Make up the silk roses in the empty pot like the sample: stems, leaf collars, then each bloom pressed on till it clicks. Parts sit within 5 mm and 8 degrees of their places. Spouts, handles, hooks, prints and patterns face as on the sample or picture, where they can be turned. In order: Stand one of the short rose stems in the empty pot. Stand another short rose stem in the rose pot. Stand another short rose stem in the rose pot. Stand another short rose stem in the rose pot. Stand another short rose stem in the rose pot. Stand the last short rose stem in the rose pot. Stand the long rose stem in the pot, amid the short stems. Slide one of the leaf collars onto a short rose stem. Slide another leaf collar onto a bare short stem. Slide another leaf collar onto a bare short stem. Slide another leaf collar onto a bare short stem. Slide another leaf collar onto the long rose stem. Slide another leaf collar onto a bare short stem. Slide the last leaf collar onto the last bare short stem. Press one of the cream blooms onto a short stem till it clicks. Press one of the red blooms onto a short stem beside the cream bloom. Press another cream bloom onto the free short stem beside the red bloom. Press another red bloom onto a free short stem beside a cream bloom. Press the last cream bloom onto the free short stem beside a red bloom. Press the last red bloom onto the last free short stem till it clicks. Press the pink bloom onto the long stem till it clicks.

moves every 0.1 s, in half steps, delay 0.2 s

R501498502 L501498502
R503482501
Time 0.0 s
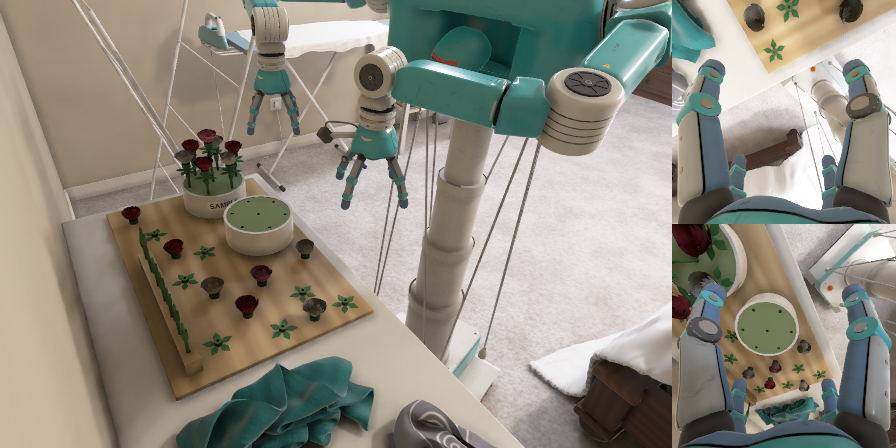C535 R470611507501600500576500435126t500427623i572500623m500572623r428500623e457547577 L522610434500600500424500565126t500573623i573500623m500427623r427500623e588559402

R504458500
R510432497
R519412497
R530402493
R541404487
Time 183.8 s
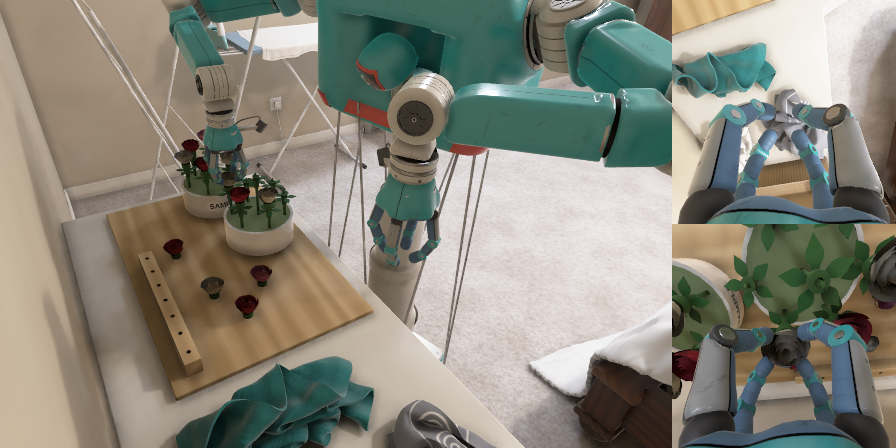C535 R445635483501600500464501407036t500478621i526500622m500527622r477500622e417557546 L528604380500600501548499588026t500520623i520500623m500480623r480500623e599545360

R501512502t500505498i490500497m500491497r509500497
Rt500499500i501500500m500501500r499500500
Rt500498500i502500500m500502500r498500500
Rt500497500i503500500m500502500r498500500
Rt500497500i503500500m500503500r497500500
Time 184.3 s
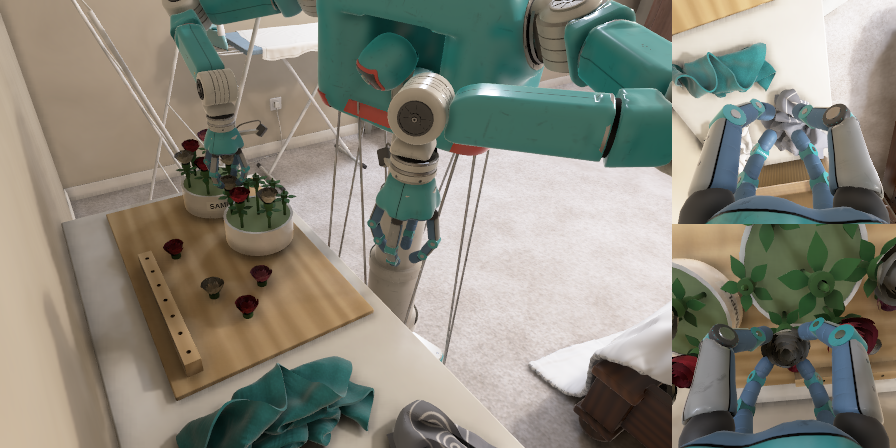C535 R445637483501600500464501407040t500476621i528500623m500529623r474500623e417559546 L529604380500600501548499588026t500520623i520500623m500480623r480500623e599545360

Rt500494501i505500500m500504500r493500500
Rt500494501m500505500r493500500
Rt500495501m500502500
Rt500497501r498500501
R501496502
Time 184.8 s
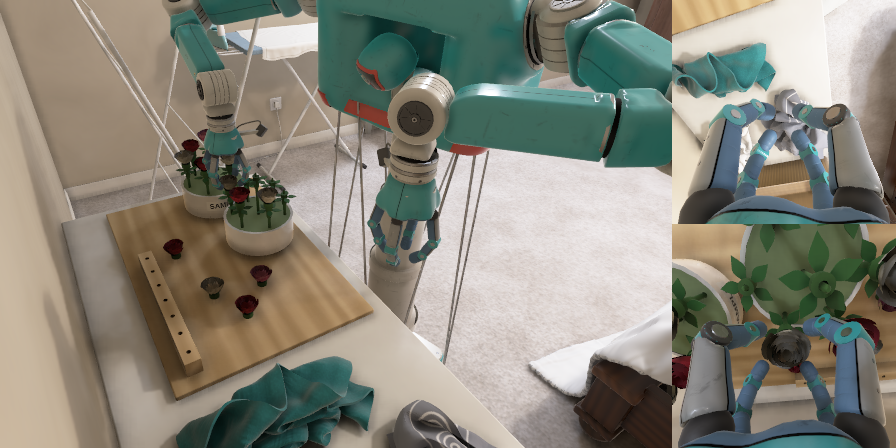C535 R445637483501600501464501407053t500468622i533500623m500534623r467500623e417559546 L529604380500600501548499588026t500520623i520500623m500480623r480500623e599545360

R501488502
R504480498
R512468489
R525456475
R545452457
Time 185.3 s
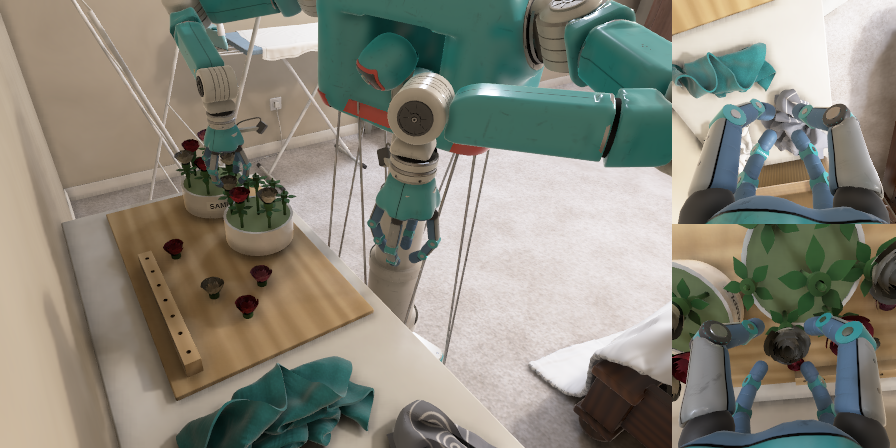C535 R446634483501600501464501407054t500467623i534500623m500534623r466500623e417557545 L529604380500600501548499588026t500520623i520500623m500480623r480500623e599545360

R558454444
R563460436
R566464433e507512399
R568468432
R569470433
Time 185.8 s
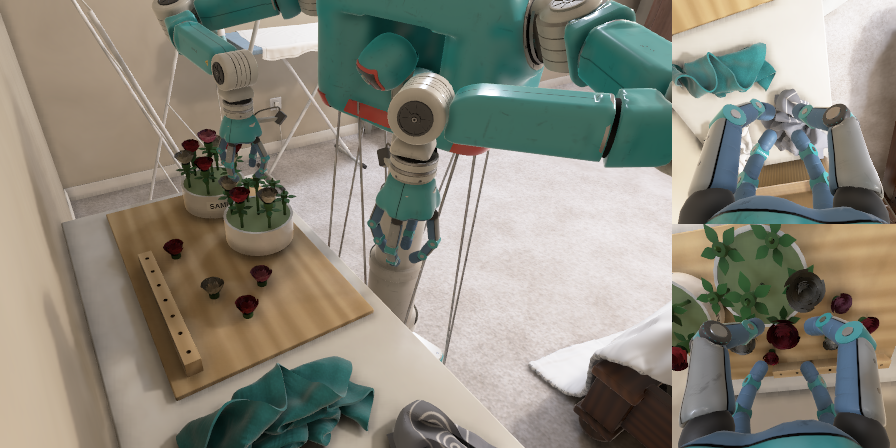C535 R461622467501600501464501407054t500467623i534500623m500534623r467500623e417560524 L529604380500600501548499588026t500520623i520500623m500480623r480500623e599545360

R569472433
R569474433498500501500
R570478432
R572482431
R567486434
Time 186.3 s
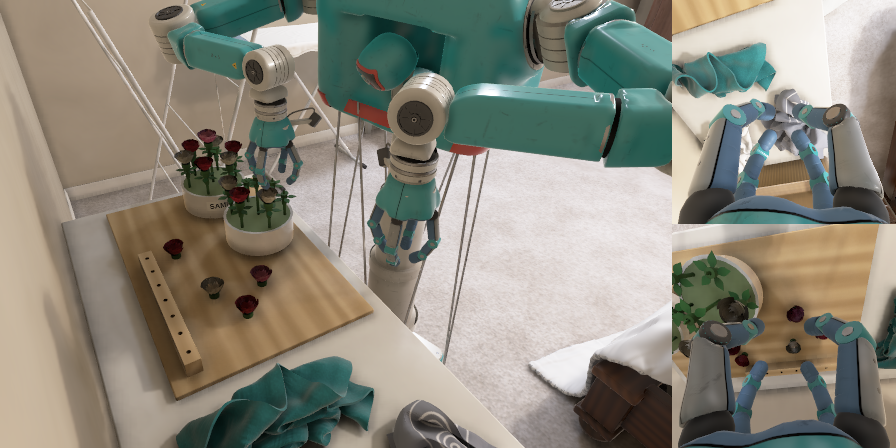C535 R480616449500600500464500407054t500467623i534500623m500534623r467500623e426562497 L529604380500600501548499588026t500520623i520500623m500480623r480500623e599545360

R560492443
R548496454
R533500469
R517500486
hold
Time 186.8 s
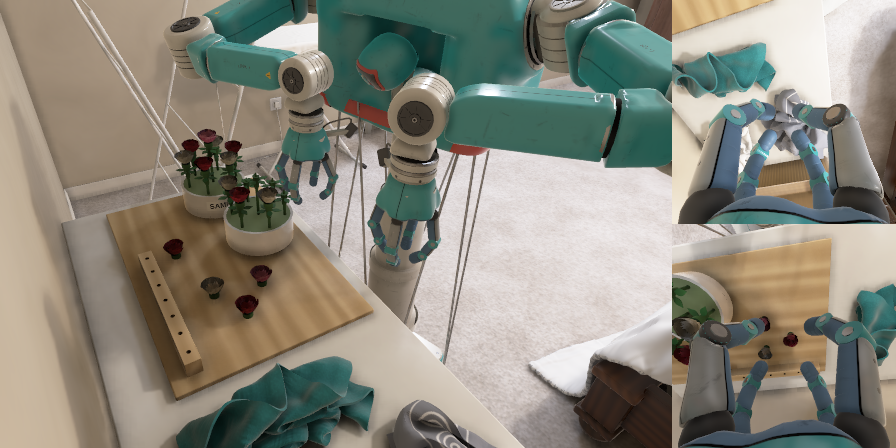C535 R494614434500600501464500407054t500467623i534500623m500534623r467500623e438563480 L529604380500600501548499588026t500520623i520500623m500480623r480500623e599545360

hold
hold
B500500496
B499500488
R501498502 B499500478
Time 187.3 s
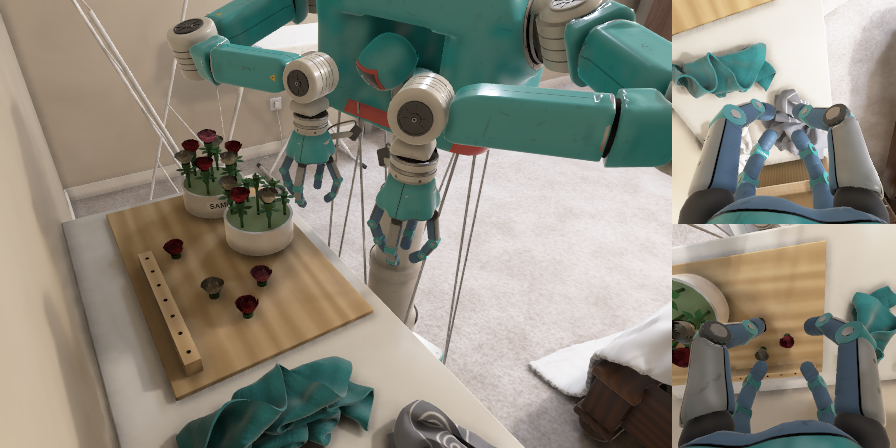C535 R495614434500600500464500407054t500467623i534500623m500534623r467500623e438563479 L528604380500600501548499588026t500520623i520500623m500480623r480500623e598545360

B499499468
L499496503 B498498461
B497497454
R498498501 B498496447
B498494440
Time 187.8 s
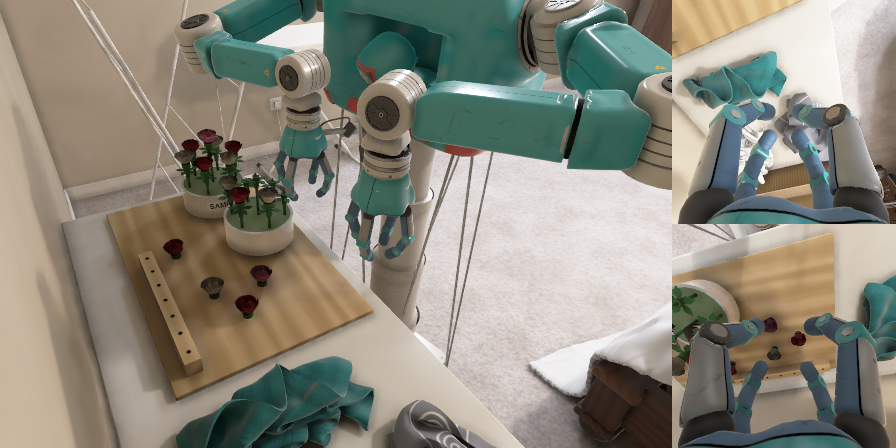C535 R490614441500600500453500412054t500467623i534500623m500534623r467500623e439563492 L517604383500600501558499582026t500520623i520500623m500480623r480500623e584545354

R498498501500502500500 L498498501 B497493435
B496491429
L501498502 B496488424
B496486421
B496484418
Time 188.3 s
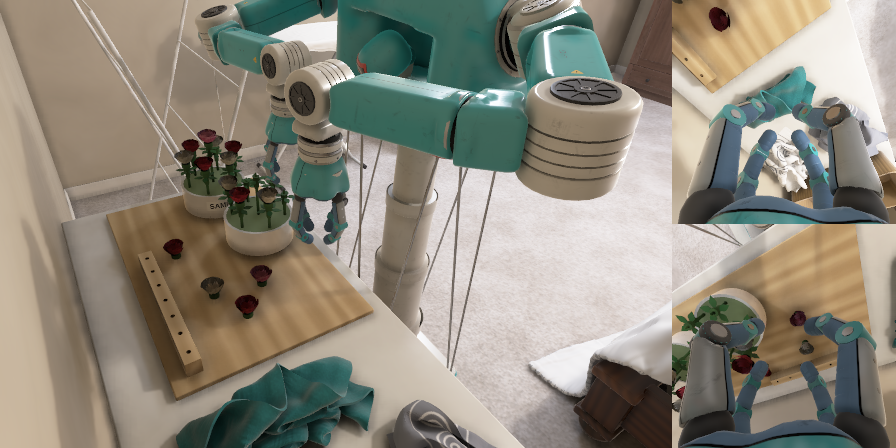C535 R482614455500600500433500426054t500467623i534500623m500534623r467500623e445563518 L494604394500600501576499565026t500520623i520500623m500480623r480500623e552545349

L500498500 B496482415
R501498502 B497479415
B497476415
L498498501 B498474415
B500471413
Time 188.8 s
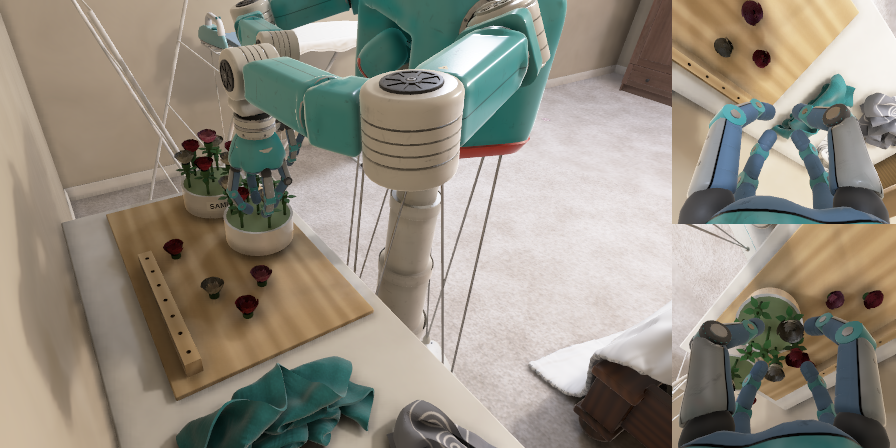C535 R477615475500600500415500448054t500467623i534500623m500534623r467500623e460563545 L471604412500600501591499541026t500520623i520500623m500480623r480500623e515545353

B501469418
B502467432
B502465440
B502462452
L502498499 B501460463
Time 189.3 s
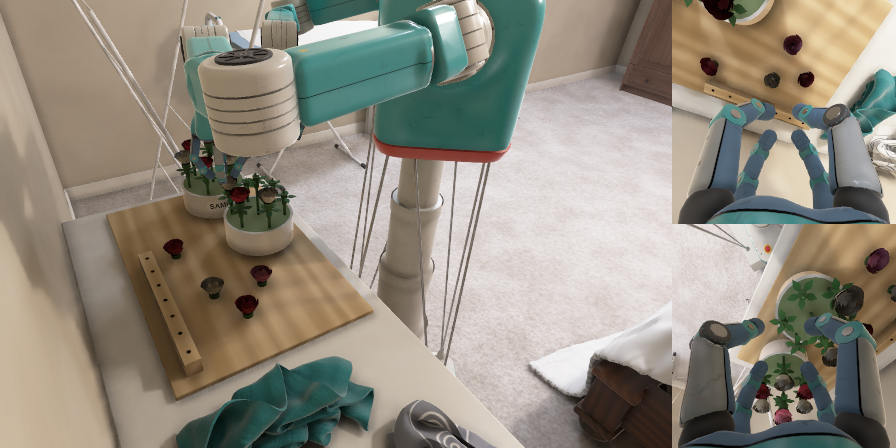C535 R477614496500600500403500476054t500467623i534500623m500534623r467500623e481563569 L452604438500600501599499512026t500520623i520500623m500480623r480500623e475545369

B500458462
B500457462
B501456470
L498498501 B501454483
B501453497
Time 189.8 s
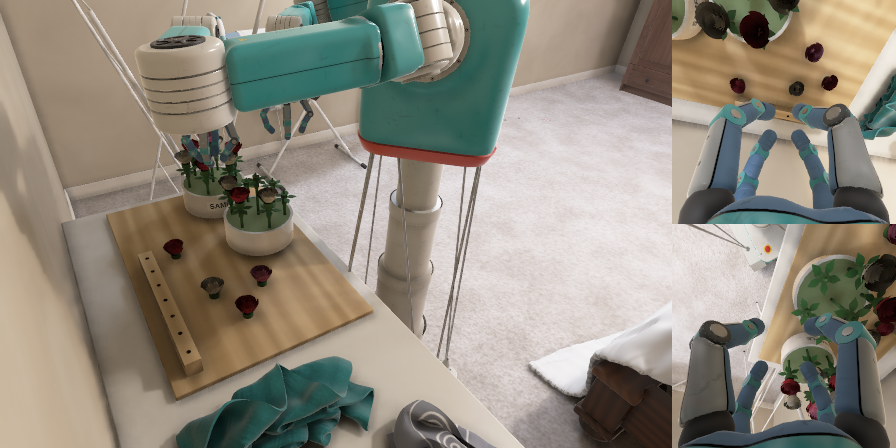C535 R478614506500600500401500490054t500467623i534500623m500534623r467500623e493563577 L446604451500600501600500498026t500520623i520500623m500480623r480500623e459545380

L503498494
hold
R502498499498498501500
R500498500
R500498500500500500500
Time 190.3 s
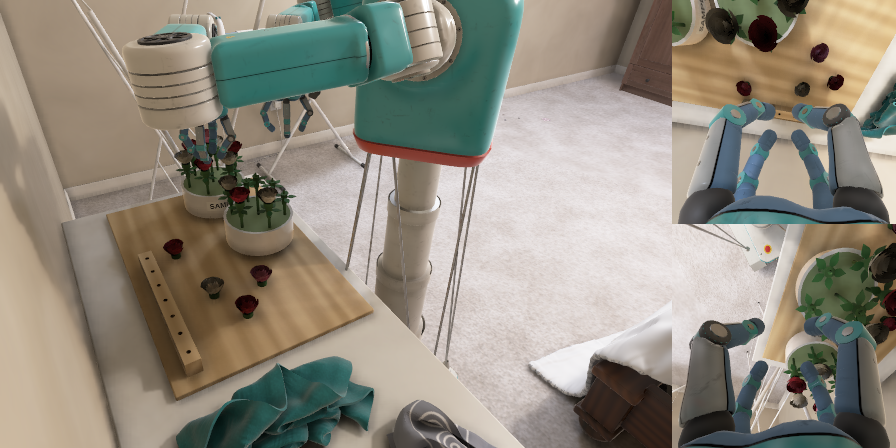C535 R478615506500600500401500490054t500467623i534500623m500534623r467500623e493563577 L445604452501600501600499497026t500520623i520500623m500480623r480500623e458545380

hold
hold
hold
hold
R502496504 L498500501m500499500r499500500 B500500500
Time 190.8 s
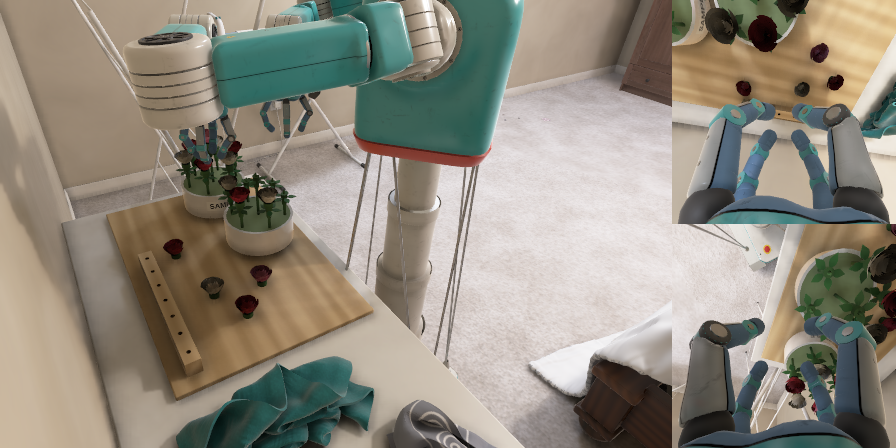C535 R478615506500600500401500490054t500467623i534500623m500534623r467500623e493563577 L445604452501600501600499498026t500520623i520500623m500480623r480500623e458545380

R510490519 L490514503t500509500i509500500m500491500r491500500
R520484541 L480534509500498500500t500517500i516500500m500483500r483500500
R531486565 L464558513500496500500
R537492585 L455576518500496500500i510500500
R539498593 L453584518499494503500
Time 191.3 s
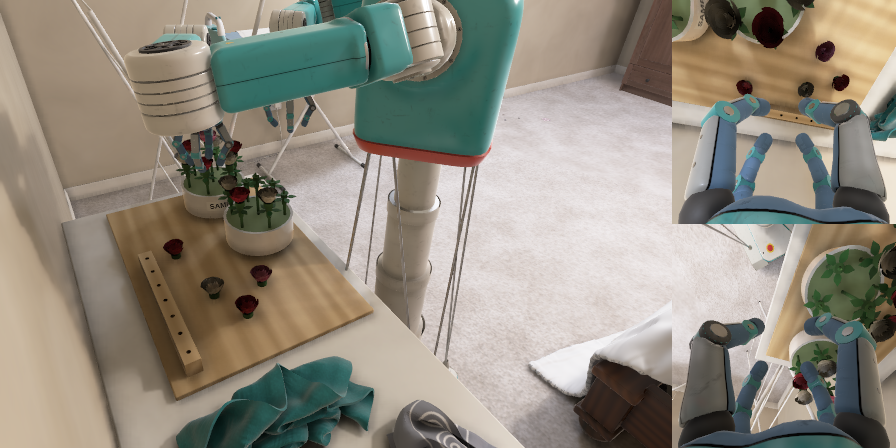C535 R481613514500600499401500489054t500467623i534500623m500534623r467500623e496562586 L440612453501600501600499499052t500534624i532500623m500468623r468500623e458550383

R541502594 L455586518499494503500
R540506587 L456584515501494502500
R538508579 L456586515501494502500
R528510560 L456586515501494502500
R517508541 L456584515500494500500
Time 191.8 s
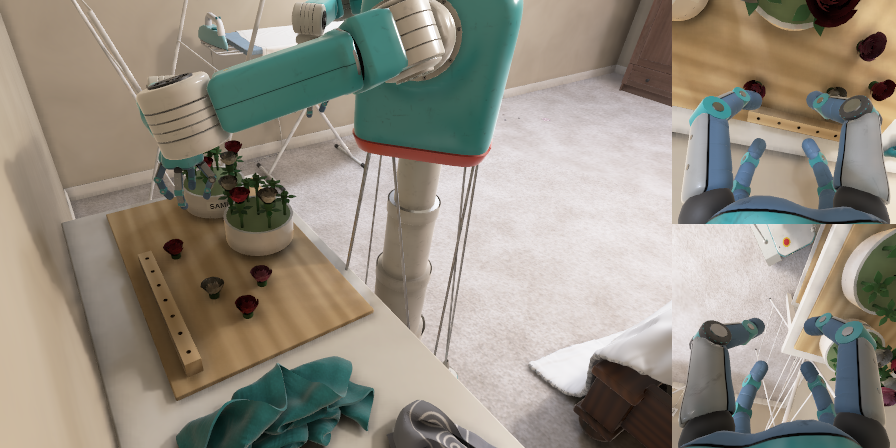C535 R491614539500600499401500489054t500467623i534500623m500534623r467500623e513561609 L427636458501600500600499505060t500537623i536500623m500463623r463500623e456563394

R510504522 L457582512500494500500
L459574513499494503500
L468556508
L480538504501498502500
L492518502
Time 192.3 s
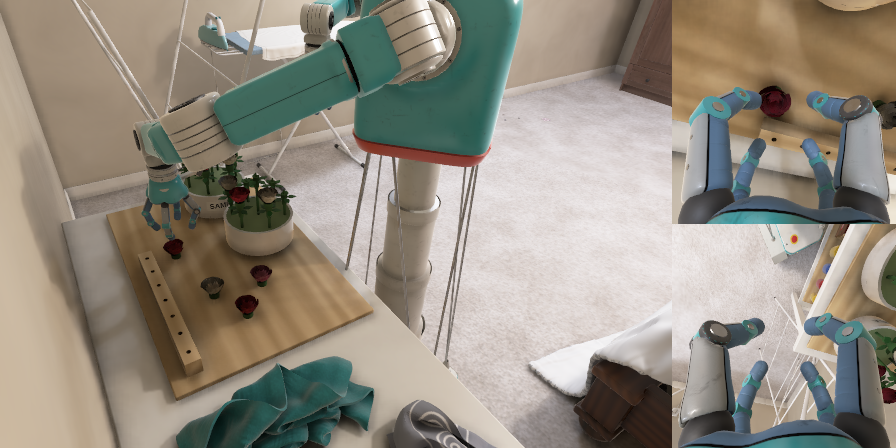C535 R493615545500600499401500490054t500467623i534500623m500534623r467500623e518560613 L416657462500600500600500510060t500537623i536500623m500463623r463500623e457574409

L498502501
hold
hold
hold
hold
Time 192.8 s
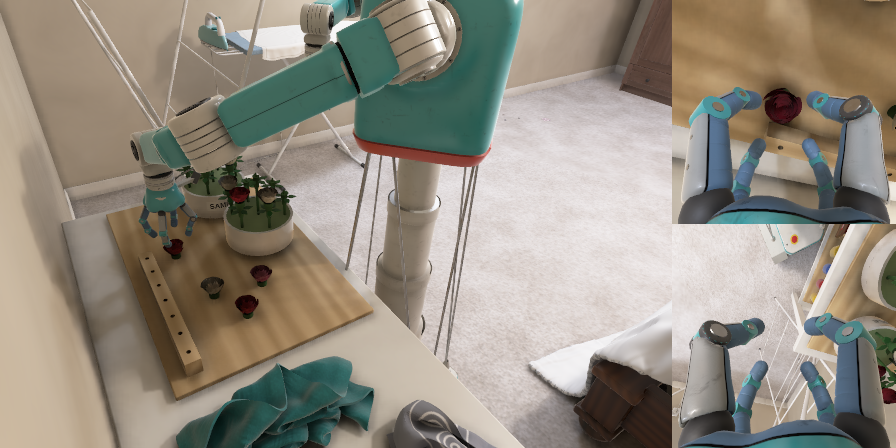C535 R493615545500600499401500490054t500467623i534500623m500534623r467500623e518560613 L414660463500600500599500510060t500537623i536500623m500463623r463500623e457576412

L501512502
R502498499 L500526504
L502532504
L502528499
L504522498
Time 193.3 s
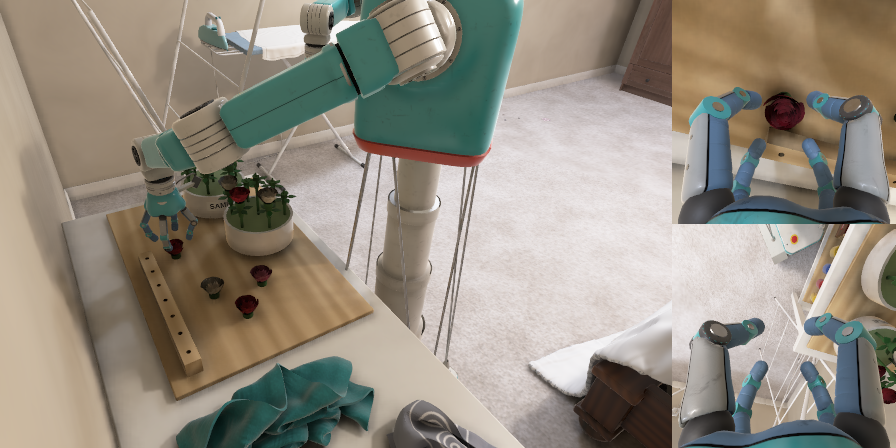C535 R493616545500600499401500490054t500467623i534500623m500534623r467500623e518560613 L414665463500600500599500510060t500537623i536500623m500463623r463500623e458578415

L502514499
hold
hold
Lt500495500i496500500m500505500r505500500
Li495500500
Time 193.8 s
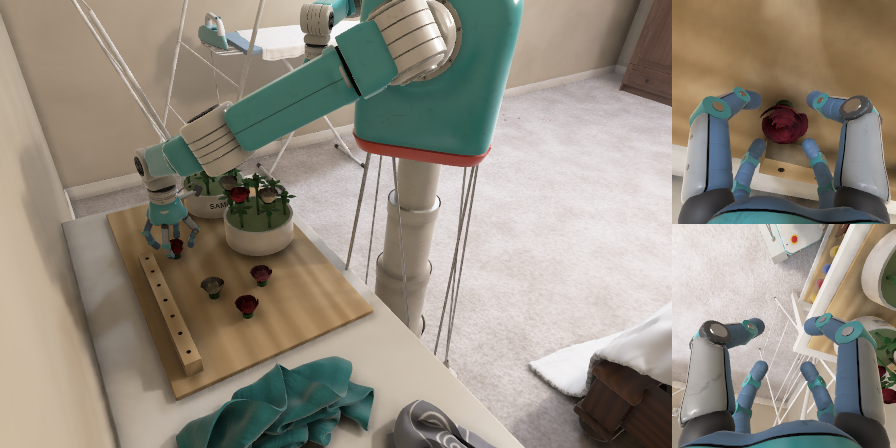C535 R493616545500600499401500490054t500467623i534500623m500534623r467500623e518560613 L414669463500600500599500510060t500537623i536500623m500463623r463500623e459581417

Lt500494500m500505500r505500500
Lt500494500i495500500m500505500r505500500
Lt500494500i495500500m500505500r505500500
L502498499t500494500m500505500r505500500
Lt500494500i495500500m500505500r505500500
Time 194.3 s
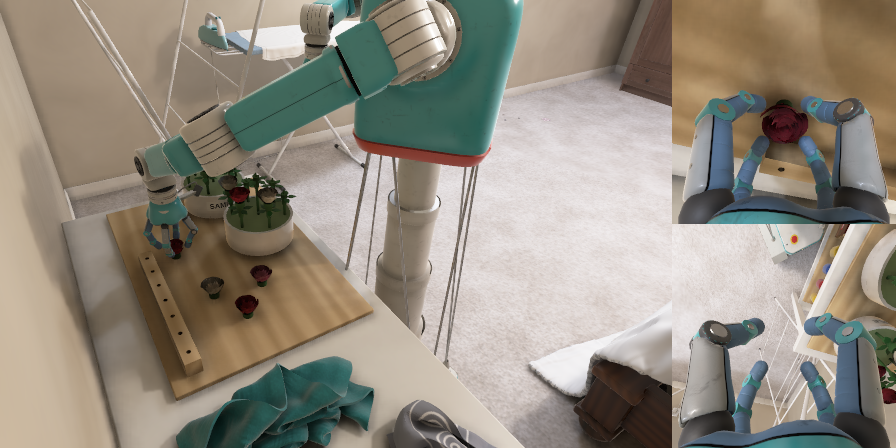C535 R493616545500600499401500490054t500467623i534500623m500534623r467500623e518560613 L414669463500600500599500510045t500528623i530500623m500470623r470500623e459581417

Lt500499500i495500500m500501500r505500500
Lt500498499i499500500m500502499r502500499
Lt500489495i487500495m500516494r514500494
Lt500479490i474500487m500529486r527500486
Lt500474486i466500480m500536479r534500480
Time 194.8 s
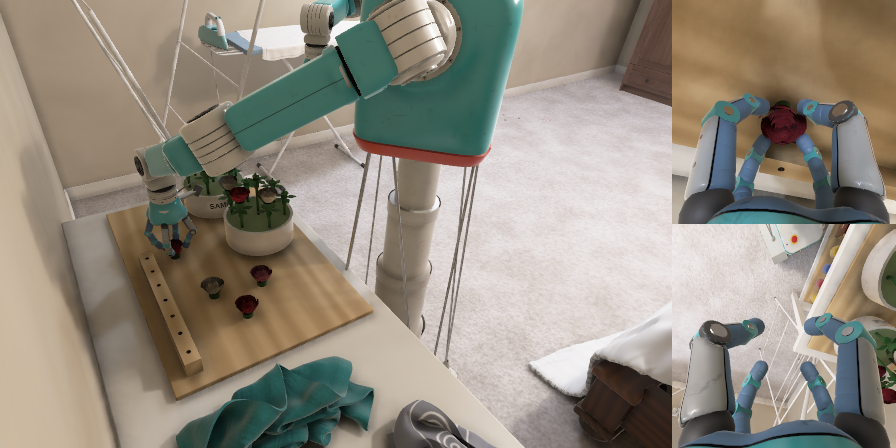C535 R493616545500600499401500490054t500467623i534500623m500534623r467500623e518560613 L414669463500600500599500510040t500525623i527500623m500472623r474500623e459581417

Lt500476487r532500481
L500492500m500534480
L501484502i469500482
L503462501
L506442503
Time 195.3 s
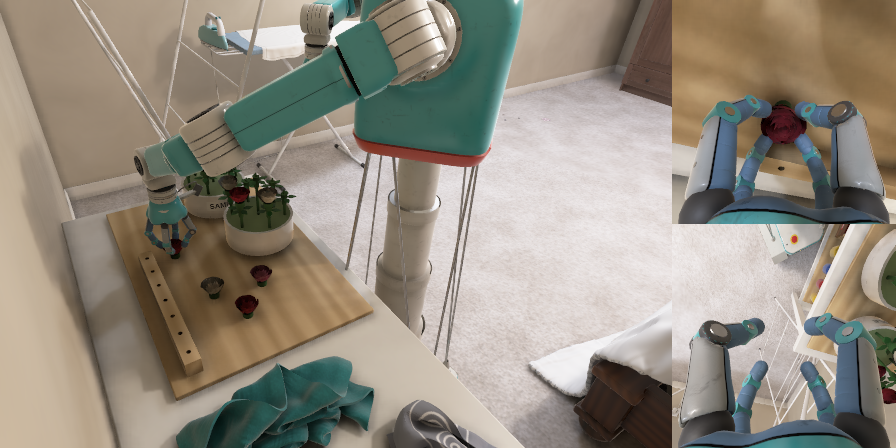C535 R493616545500600499401500490054t500467623i534500623m500534623r467500623e518560613 L414668463500600500599500510036t500523622i525500622m500474623r476500622e459580417

L511422508
L517408516
L526406522
L531408529
L539414534
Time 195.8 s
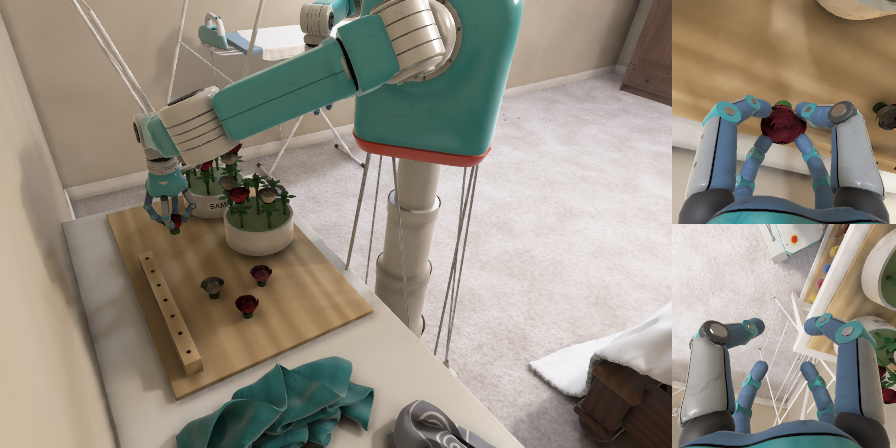C535 R493616545500600499401500490054t500467623i534500623m500534623r467500623e518560613 L417650466500600500599500510036t500523622i525500622m500474623r476500622e455572409

L544420540
L552428545
L556432549
L562442555
L566452560500502500500
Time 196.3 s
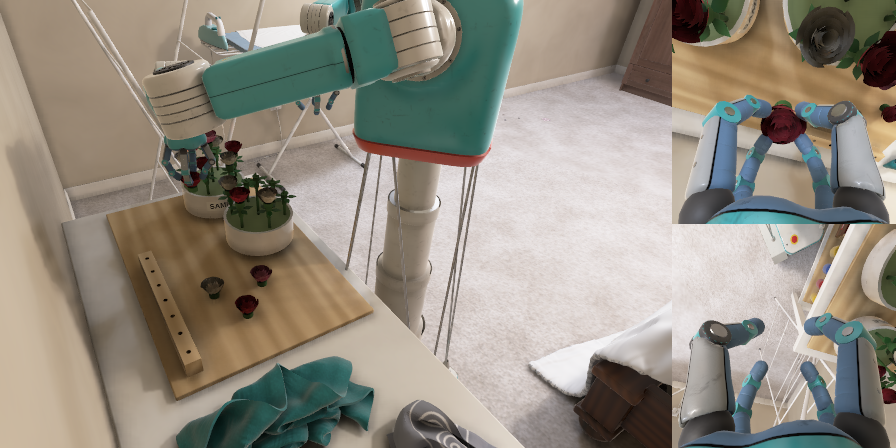C535 R493616545500600499401500490054t500467623i534500623m500534623r467500623e518560613 L430626478500600500599500510036t500523622i525500622m500474623r476500622e451560409

L567466561e498502547
L568482563
L564508556
L554530546
L533540528
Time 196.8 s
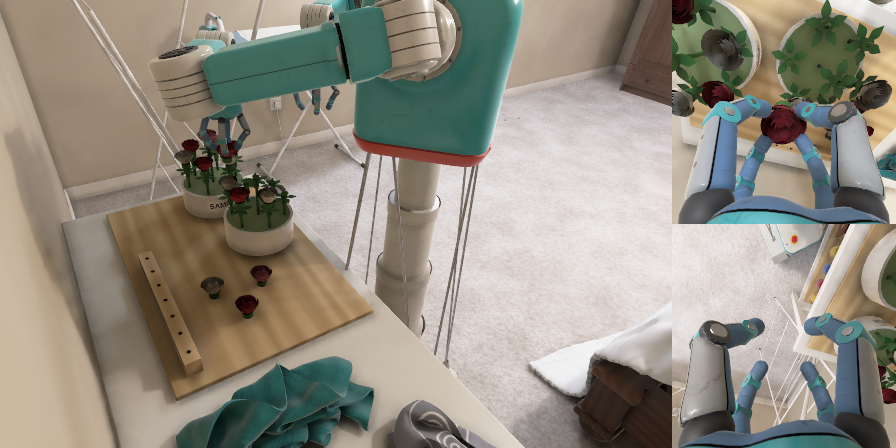C535 R493616545500600499401500490054t500467623i534500623m500534623r467500623e518560613 L448620494499600500600501509036t500523622i525500622m500474623r476500622e451560421

L517536514
L506520503
hold
L502498499
hold
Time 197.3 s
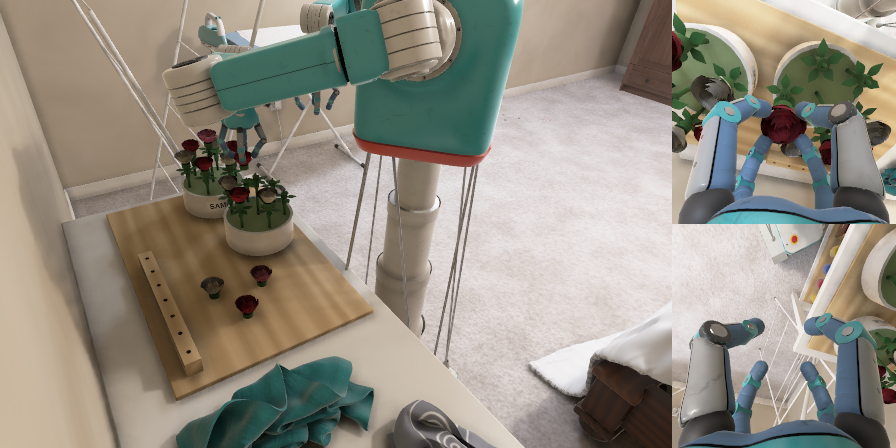C535 R493616545500600499401500490054t500467623i534500623m500534623r467500623e518560613 L453628498500600500600500509036t500523622i525500622m500474623r476500622e453565426

L502500499
L504512498
L505526497501500497500
L504526500
L502516499
L502512499
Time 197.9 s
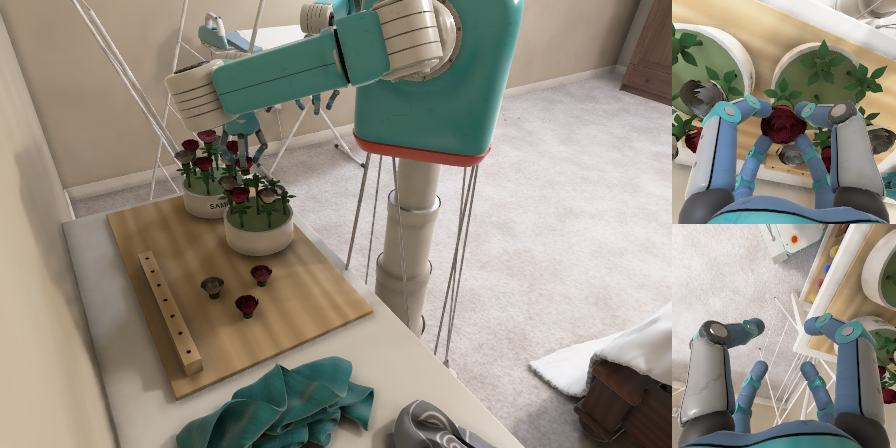C535 R493616545500600499401500490054t500467623i534500623m500534623r467500623e518560613 L453633498501600501600499509036t500523622i525500622m500474623r476500622e454567426

L502512499
L502508499
hold
hold
Lt500477488i468499481r531499482
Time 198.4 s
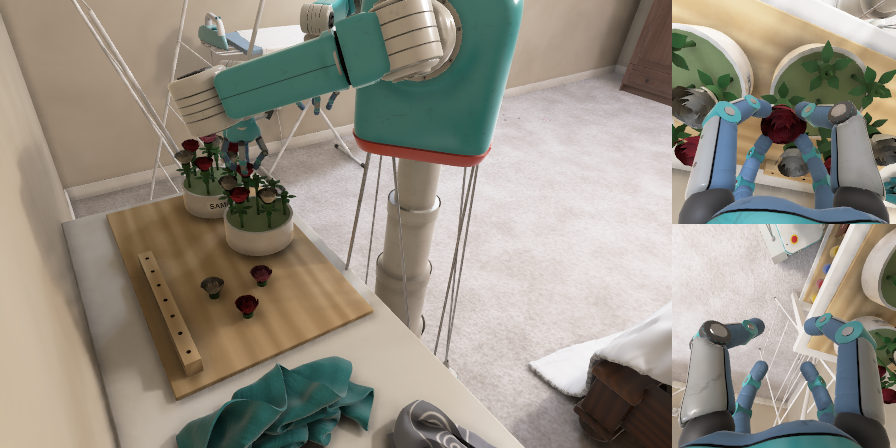C535 R493616545500600499401500490054t500467623i534500623m500534623r467500623e518560613 L453636498501600501600499509036t500523622i525500622m500474623r476500622e454569426

hold
L502502499
L503510501
L503514501
L502520499
L501524497
L502528495
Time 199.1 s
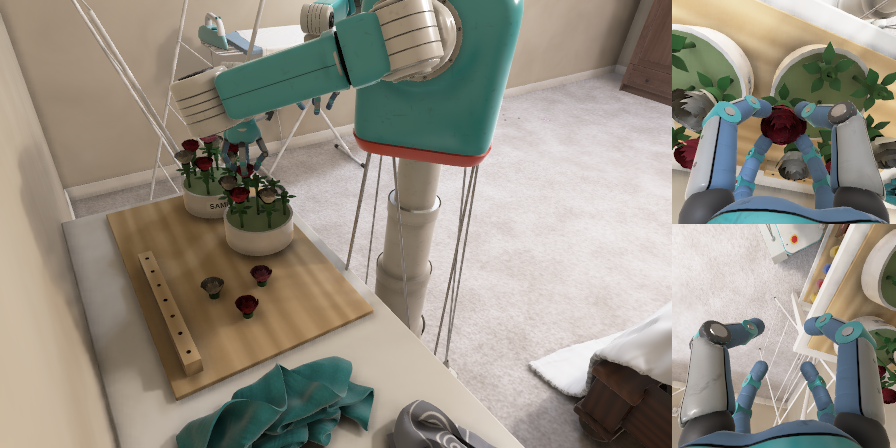C535 R494615545500600499401500490054t500467623i534500623m500534623r467500623e518560613 L453636498501600501600499509036t500523622i525500622m500474622r476500622e454569426

L502528495
L502524495
L502512495
L502498495
L503488496
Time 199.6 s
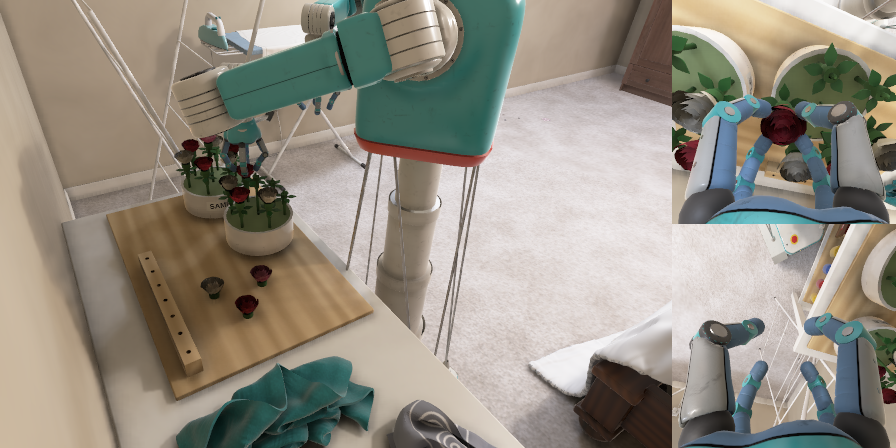C535 R494616545500600499401500490054t500467623i534500623m500534623r467500623e518560613 L453637498501600501600499509036t500523622i525500622m500474622r476500622e454569426

L502480499
L503482501
hold
hold
hold
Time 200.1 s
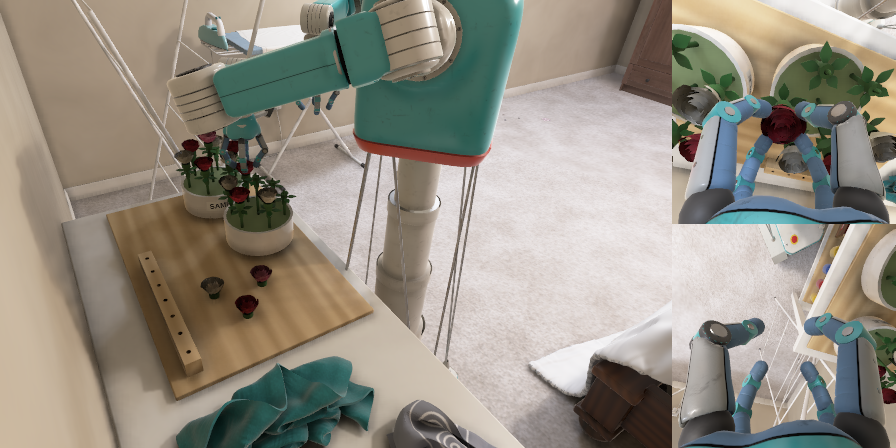C535 R494615545500600499401500490054t500467623i534500623m500534623r467500623e518560613 L453634498501600501600499509035t500523622i525500622m500474622r476500622e454568426

L502506499
L501516497498500501500t500482491i475500487m500526487r525500487
L501512497t500494498i491500497m500510497r509500497
Lt500501500i501500500m500499500r499500500
Lt500502500i502500500m500498500r498500500
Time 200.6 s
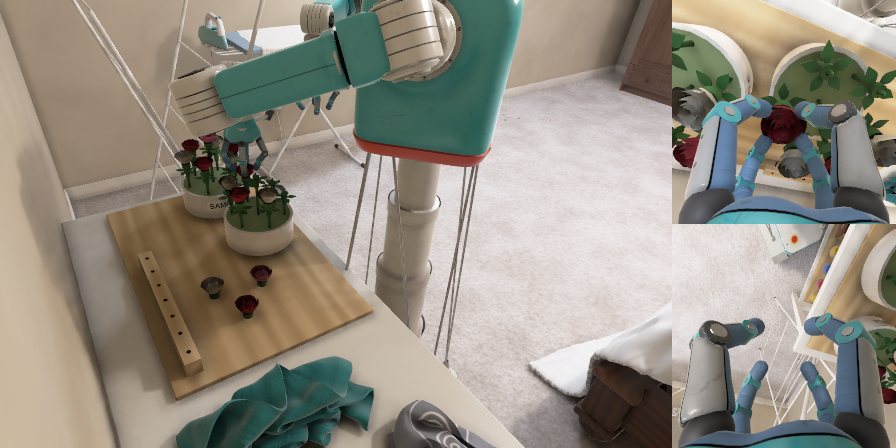C535 R493615545500600499401500490054t500467623i534500623m500534623r467500623e518560613 L453636498501600500600499509036t500523622i525500622m500474622r476500622e454568426

Lt500503500i503500500m500497500r497500500
Lt500504500i503500500m500497500r497500500
Lt500508500i507500500m500494500r493500500
Lt500506500m500495500
Li503500500m500497500
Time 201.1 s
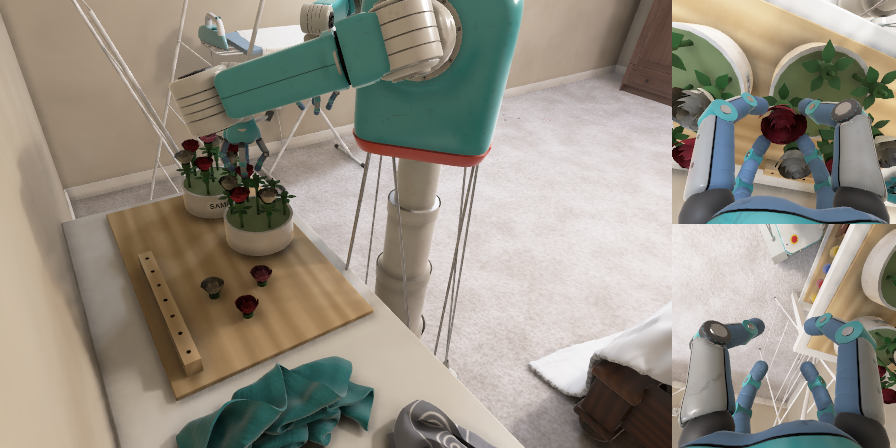C535 R493616545500600499401500490054t500467623i534500623m500534623r467500623e518560613 L453637498501600500600499509047t500530623i530500623m500469623r471500623e454569426

hold
hold
L503488501
L502478499
L499460489
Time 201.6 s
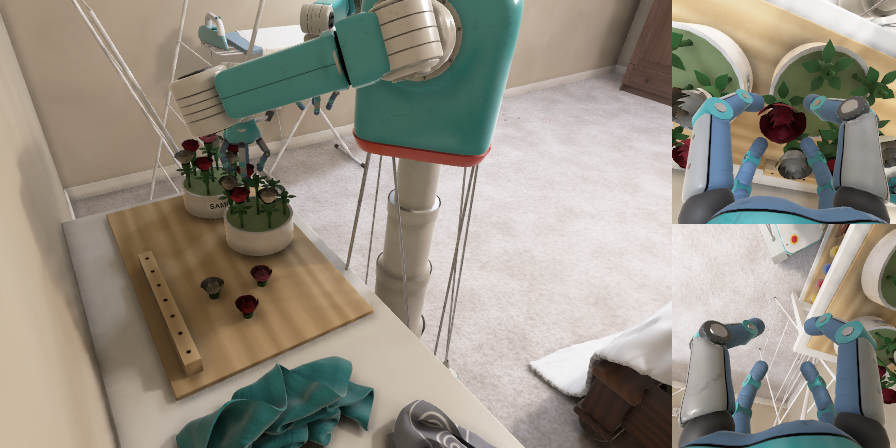C535 R493616545500600499401500490054t500467623i534500623m500534623r467500623e518560613 L453636498501600500600499509054t500533623i533500623m500466623r466500622e454568426

L497448474t500503500i503500500m500497500r497500500
L494450447
L490460419
L488480402
L488498397500498500500
